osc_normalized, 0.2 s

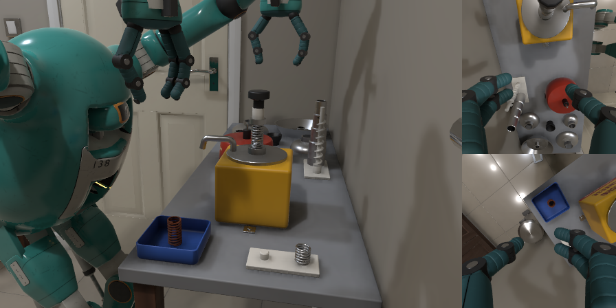R 417 -251 291, 0 -1 -100, 38 92 -1, 40, tips 0 -29 145, 12 28 147, -12 28 146. L 528 104 324, 1 0 -100, -100 1 -1, 69, tips 0 44 145, 12 -43 147, -12 -43 147. Camera 690 -731 368, -29 91 -31, 95 31 1

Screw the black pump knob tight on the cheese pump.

done
